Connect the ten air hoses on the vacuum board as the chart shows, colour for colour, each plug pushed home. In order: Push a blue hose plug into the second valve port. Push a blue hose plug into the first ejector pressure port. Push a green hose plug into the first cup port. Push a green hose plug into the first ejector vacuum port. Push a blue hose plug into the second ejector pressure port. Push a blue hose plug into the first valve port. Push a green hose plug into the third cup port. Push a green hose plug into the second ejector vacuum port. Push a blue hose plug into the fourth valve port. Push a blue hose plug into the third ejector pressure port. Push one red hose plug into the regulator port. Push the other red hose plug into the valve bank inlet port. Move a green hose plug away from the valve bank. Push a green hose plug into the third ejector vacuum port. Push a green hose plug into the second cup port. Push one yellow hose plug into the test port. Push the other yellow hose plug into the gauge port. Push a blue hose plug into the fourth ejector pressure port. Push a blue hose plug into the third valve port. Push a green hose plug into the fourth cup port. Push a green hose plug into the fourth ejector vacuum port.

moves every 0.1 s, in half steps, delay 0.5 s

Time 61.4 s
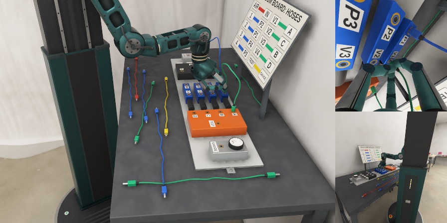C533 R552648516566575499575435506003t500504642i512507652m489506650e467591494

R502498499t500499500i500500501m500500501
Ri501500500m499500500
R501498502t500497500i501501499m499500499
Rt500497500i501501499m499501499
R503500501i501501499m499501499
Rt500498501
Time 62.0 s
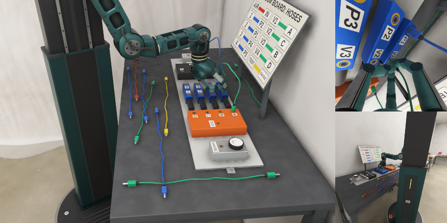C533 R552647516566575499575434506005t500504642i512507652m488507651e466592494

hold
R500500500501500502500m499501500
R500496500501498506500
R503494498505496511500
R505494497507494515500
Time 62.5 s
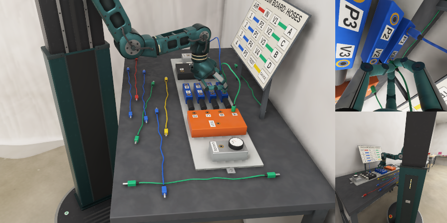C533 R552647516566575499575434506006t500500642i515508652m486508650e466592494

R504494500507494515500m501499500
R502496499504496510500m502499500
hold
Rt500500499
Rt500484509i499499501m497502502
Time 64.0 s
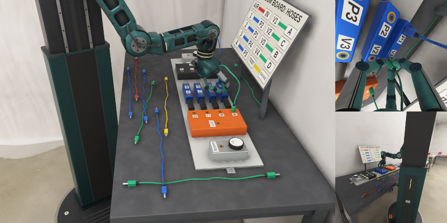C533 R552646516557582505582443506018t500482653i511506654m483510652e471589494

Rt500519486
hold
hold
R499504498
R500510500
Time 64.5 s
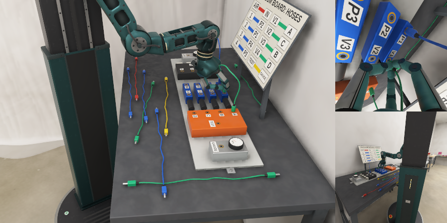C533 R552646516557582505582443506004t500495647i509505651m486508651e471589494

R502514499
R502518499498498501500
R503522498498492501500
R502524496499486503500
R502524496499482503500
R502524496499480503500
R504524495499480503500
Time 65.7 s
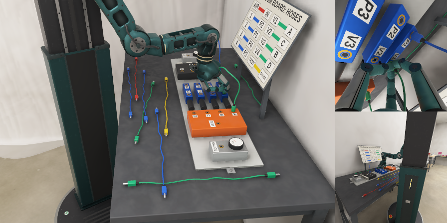C533 R552648516556582513580442518002t500499644i509505651m487508650e471589493

R500498500t500504498i489493494m511494495
R501496502t500499500i500500501m500500501
R501496502t500500499i499500500m501500500
R500492500t500499499i500500499m500500499
R500488500t500499500i500500499m500500499
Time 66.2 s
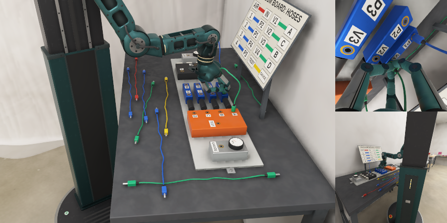C533 R552648516555582517578442523002t500499644i509505651m487508650e472589492

R497482499t500497501i501501499m499501499
R492474498i500500499m499500499
R479462497497498499500t500498500i501501498m499501499
R465454494492492495500t500492504i505503500m499501501
R441460490480478487500t500489506i506503501
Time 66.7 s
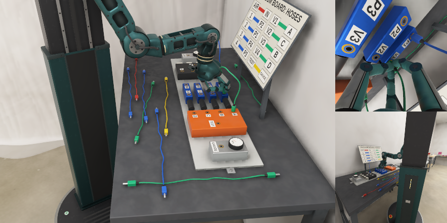C533 R552647516555582517578442523006t500498644i512507653m484509652e471590492

R422472481466464479500t500488506
R406478460454454479500t500491504m499500501
R403480443449450483500
R410484439450454489500t500497501
R423488445455462493500
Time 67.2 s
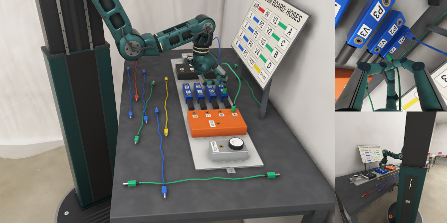C533 R547638515557581516576441529013t500491647i514508651m483510651e467592491

R443492458462470496500
R460494471473480498500
R480496487486490500500
hold
hold
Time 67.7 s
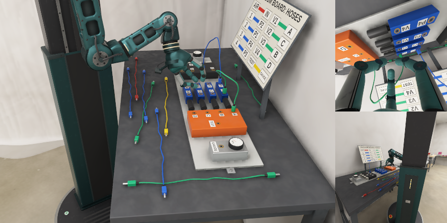C533 R523632502563577509545454576024t500480652i517510652m482510652e440598484

R502502499500500500500
hold
hold
B499500500
B491500500
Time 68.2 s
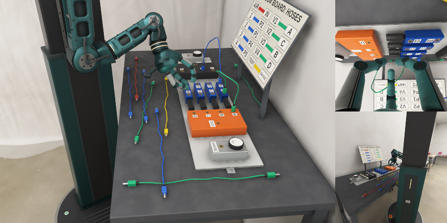C533 R516631497564577504534467588024t500480652i517510652m482510652e430597479

B476500500
B461500500
B451500500
B448500499
B452500499
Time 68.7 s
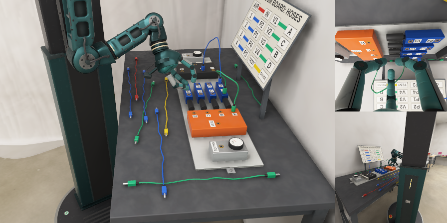C533 R516631497564577504534467588024t500480652i517510652m482510652e430597479

B463500499
B478500500
hold
hold
hold
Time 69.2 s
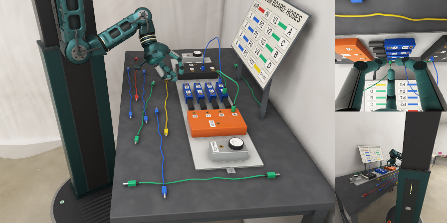C533 R504631517564577504534467588024t500480652i517510652m482510652e419597496

hold
hold
hold
hold
R501500497
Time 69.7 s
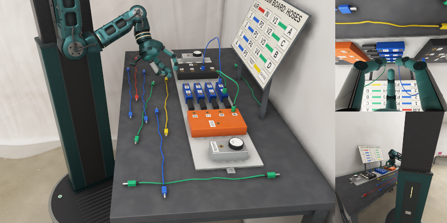C533 R500631523564577504534467588024t500480652i517510652m482510652e414597505

hold
hold
R493496493490496504500
R487494480480492510500
R480508465468488517500
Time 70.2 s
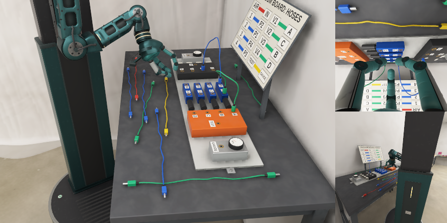C533 R500631523564577504534467588024t500480652i517510652m482510652e414597505

R474530455457484525500
R467542448448480530500
R463546441444476535500
R463546434445470537500
R465546430447466536500
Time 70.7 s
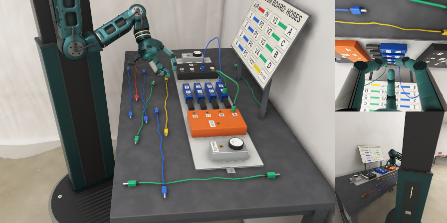C533 R498630520560580499532477592024t500480652i517510652m482510652e414597505

R462544439447468536500
R455542455447472536500
R456532476450482529500
R460520490454492522500
R475510497467498511500
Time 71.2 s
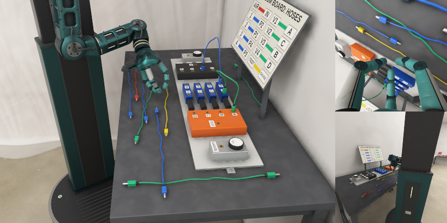C533 R489642503538587469508530595024t500480652i517510652m482510652e413597504

R485506498478500507500
R491506496489500505500
R495506496494500501500
hold
hold
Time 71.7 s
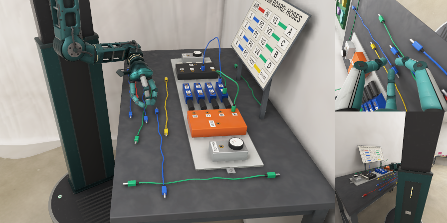C533 R478650494524574438480567572024t500480652i517510652m482510652e412597502

R500502500
hold
hold
hold
R501508490
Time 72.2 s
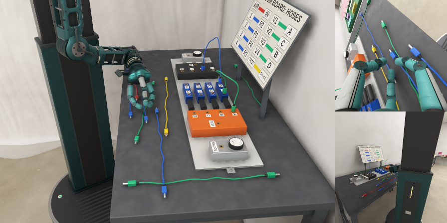C533 R476651493523569431479572566024t500480652i517510652m482510652e415597503

R503516479
R502522470499500503500
R502524470
R503522475
R503516482500498500500t500503500i498499500m502499500
R501510490t500505500i496498500m504498500
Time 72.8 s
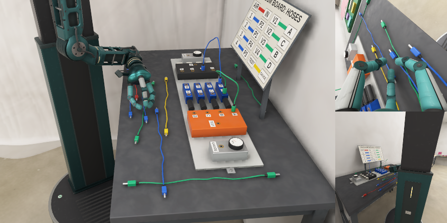C533 R476652492523569432479572566024t500480652i517510652m482510652e414597503

R501506497
R500506500t500505500i496498500m504498500
R500506500t500505500i496498500m504498500
R500506500t500505500i501500500m501500500
Rt500504498i496497498m506497497
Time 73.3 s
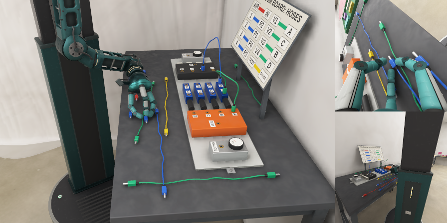C533 R477658485522570432478572566024t500480652i517510652m482510652e413597503

Rt500513493i483490490m519489489
R503506501t500521487i472484480m530483479
Rt500524483i465480471m536479469
hold
Rt500516488i467481472m534480471
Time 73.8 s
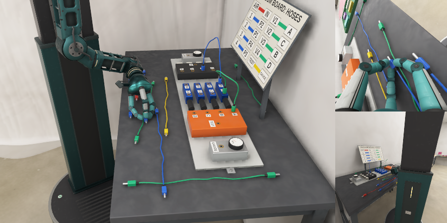C533 R477659485522569431478572566012t500488652i513507652m486508653e414597504

Rm533481472
Rt500514490i467481472
R500502500
R502486503503502501500
R503468508507504500500
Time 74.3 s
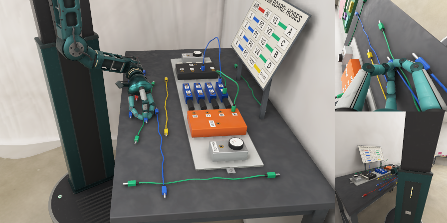C533 R477659485522569431478572565002t500499646i511507651m488507652e414597504

R499446524521506499500
R497434544536510497500t500508495i472484479m528484479
R503434569553514498500t500505497i476486483m524486483
R517442586567516498500t500507495i473485480m527484479
R550454587573518496500t500510493i471483477m530483476
R584464577570522494500t500512492i469482475m532481474
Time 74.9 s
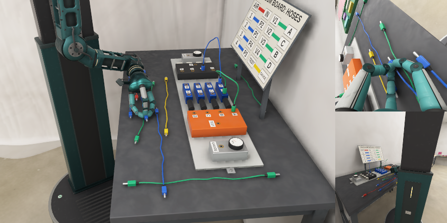C533 R477656486521571433479571567002t500501645i511506651m488507652e413597503

R609474561561524492500t500509494i471483478m530483477
R619482550554526492500t500505497i476486483m525485482
R622488544551526494500t500506496i475485482m526485481
R622492544549526495500t500508494i472484479m528484478
R619494546548528498500t500510493i470483476m531482476
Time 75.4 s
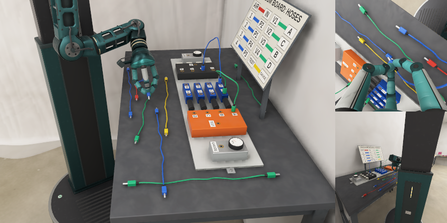C533 R481641505517595473490529595002t500501645i511507651m488507652e413597504

R616498550549528500500i471483477m530482476
R607506546548526501500
R592514541542522502500
R563522529529516501500t500509494
R534528516518510498500
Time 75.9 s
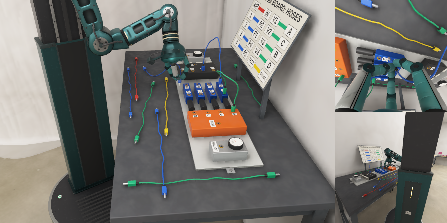C533 R512637521521596518514479597002t500501645i511507652m488507652e440595513

R511524507509504499500
R504516502
R500510500t500507496i474485481m527484480
Rt500503499i479488486m522487486
R498504501500502500500
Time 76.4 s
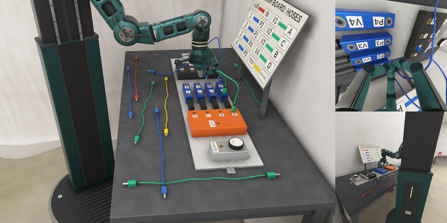C533 R538638533527583548533445577002t500501645i511506652m488507652e463586512

hold
Rt500502498i480489487m521488486
hold
Rt500501499i482490488m520489487
hold
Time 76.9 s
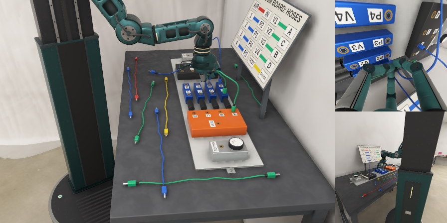C533 R540642534528581551535442574002t500501646i511507652m488507652e464586512

R499500498502500499500t500503499i480489487m521488486
R496502498503502493500
R495504496505504490500
R496508498
R500512500t500502499i481489488
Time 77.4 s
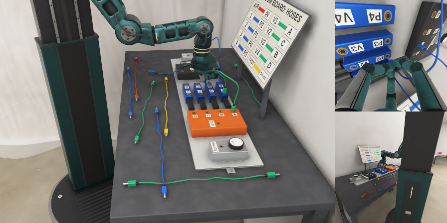C533 R540642534529581551535442573002t500500646i511507652m488507652e464586512

R501516502499500498500m520488487
R502516503t500504497i478488485m523487484
R499520503500500500500t500510493i471483477m530482476
R500522504t500513490i467481471m534480470
R500522504t500515488i464479467m537478466
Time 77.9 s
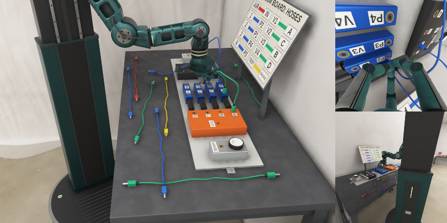C533 R539643533534578552534438571002t500500646i511507652m488507652e460588511

R500526504t500516488i463479465m538478464
R500526504
R501526506
R503524505
hold
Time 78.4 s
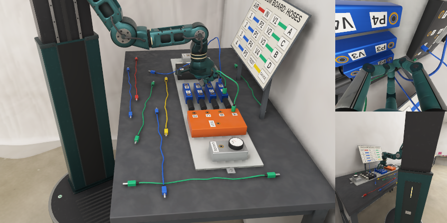C533 R540646534535578552533438571002t500501645i511507651m488507652e460588511

hold
R501508502t500507495i479488486m522488486
R500498500500500500500t500501500i499500500m501500500
R500496500t500499500i501500500m499500500
R500496500t500500499i499500500m501500500
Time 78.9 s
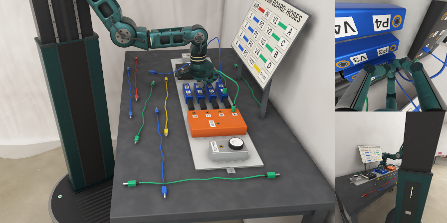C533 R539648534535577553532437571003t500503644i511507651m489507651e460588511

R500492500t500499499i499499499m501500499
R499488498t500499500i500500499m500500499
R498480497t500489503i504502499m496503499
R495474492t500485506i506503499m495503499
R484464486504506500500t500484506i505503500m496503500
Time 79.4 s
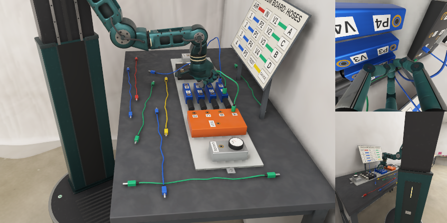C533 R539648533535577553532437571005t500502644i513508652m487507653e459589511

R470456483510516501500t500489505i502501501m498501501
R447462486521534503500t500493503
R429472493532552506500t500496502
R429476488539562509500t500497501
R440470479542566511500
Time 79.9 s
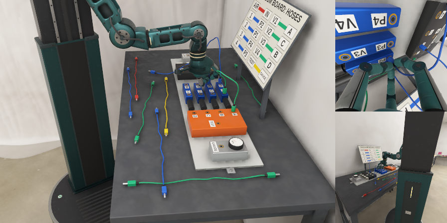C533 R539644533535577553532437571013t500493647i516509651m484509652e458589511

R449468471544566510500
R452468469544566510500
R449470471546566509500
R446470475545564507500
R451470479539560506500
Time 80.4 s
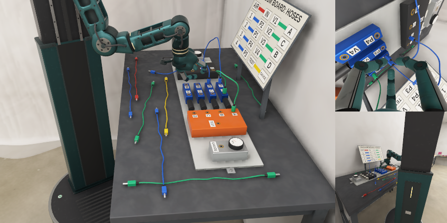C533 R526634529552568552555427541025t500481652i518511652m482510653e441595508

R458472479534552505500
R470478483528540504500
R481486488520528502500
R490494495510516501500
R496498498
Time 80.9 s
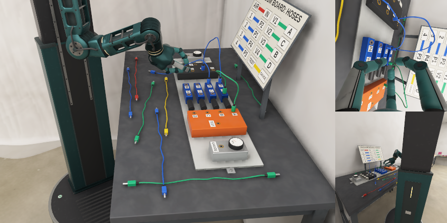C533 R513625521575555538566430472025t500480652i518510652m482510653e419598508

hold
hold
hold
B501500504
B504500512
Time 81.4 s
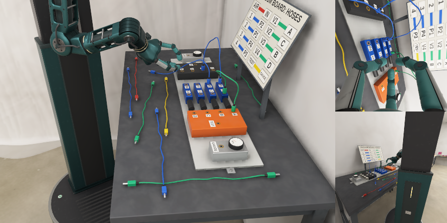C533 R505620517583551523553442438025t500480652i518510652m482510653e406596513

B507500522
B510500531
R502502499 B513500539
B516501547
B518501555
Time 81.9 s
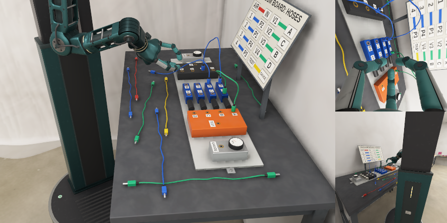C533 R505620517583551523553442438025t500480652i518510652m482510653e406596513

R500500500 B520501561
B522501566
R501500502500498500500 B524502572
B525502577
B526502579
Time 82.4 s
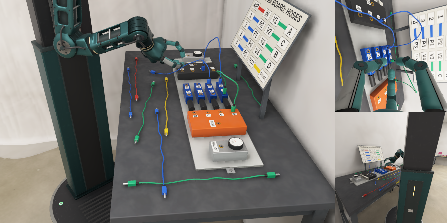C533 R509620525579551534561442446025t500480652i518510652m482510653e411596508

R500500500 B527502581
B528502583
B528502584
B528502583
B527502581
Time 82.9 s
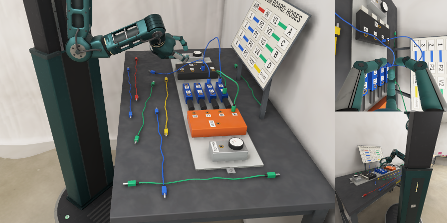C533 R514620541567551554573442464025t500480652i518510652m482510653e423597499

B526502579
B525502576
B524502572
B522502566
B520502560
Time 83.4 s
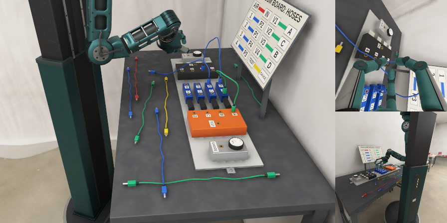C533 R514620561547551572581442488025t500480652i518510652m482510653e440597493

B518501553
B516501546
B513501539
R500500500 B510501531
B507501522
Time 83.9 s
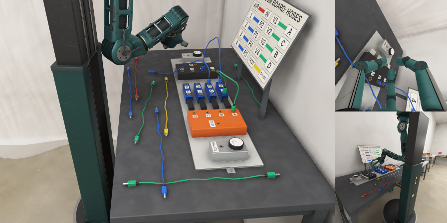C533 R508620577526551582581442510025t500480652i518510652m482510653e455597492

B505501513
R499500498500502500500
hold
hold
R500498500
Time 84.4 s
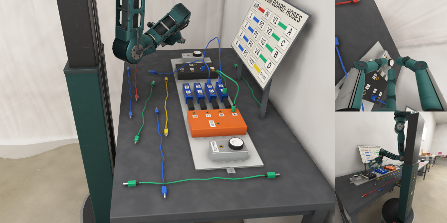C533 R504620586514551585579442522025t500480652i518510652m482510653e465597494

hold
hold
R499486498496504509500 B500500500
R495476496492508521500
R489490493488512538500
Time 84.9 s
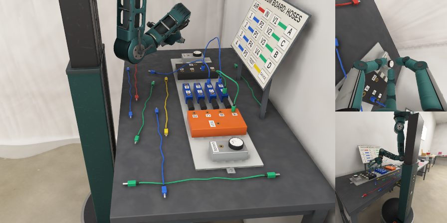C533 R503620586513551585579442522025t500480652i518510652m482510653e466596494

R484512489483516551500
R479526485477522562500
R478532483474526568500
R477534482473528569500
R477532479473528569500
R476532477473530569500
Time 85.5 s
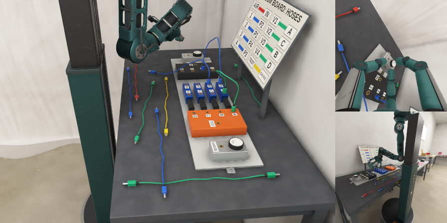C533 R502617585510557582587456520025t500480652i518510652m482510653e468597497

R476534477472532567500
R482532478469530567500
R488530481468526565500
R494530487467520561500
R495532496471514551500
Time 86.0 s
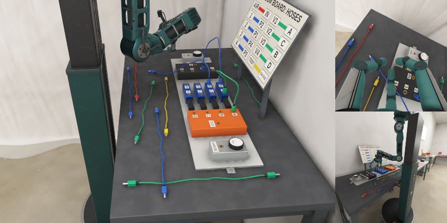C533 R496626580487574566599517501025t500480652i518510652m482510653e471597501

R494534501480510536500
R490534504488506519500
R490526504494502509500
R492516503
hold
